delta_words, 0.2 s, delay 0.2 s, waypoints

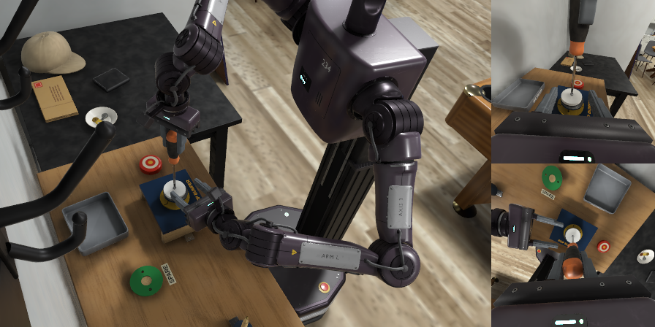R -81 766 693, 0 100 0, -88 0 47, 29. L -46 887 651, -61 27 74, 77 0 64, 60. Base. Camera 1047, 9 76 64, 99 -12 0

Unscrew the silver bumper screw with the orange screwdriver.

R near 1 cw 55 close 29 L right 0 tipaway 0 B500500500
